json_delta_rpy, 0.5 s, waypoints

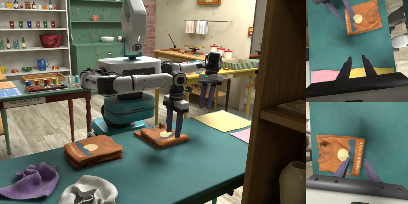R 456 -9 839, -7 0 -100, 100 -1 -7, 54. L 409 233 912, 14 -31 -94, -99 -2 -14, 40. Base. Camera 1396 -782 1350, -79 55 -29, 57 82 2

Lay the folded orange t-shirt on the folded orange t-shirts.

{"right": {"position": {"x": -3.2, "y": 0.0, "z": -35.0}}, "left": {"position": {"x": 0.1, "y": 0.0, "z": -0.1}}, "base": {"forward": -0.2, "left": -0.1, "turn_left": 0.0}}
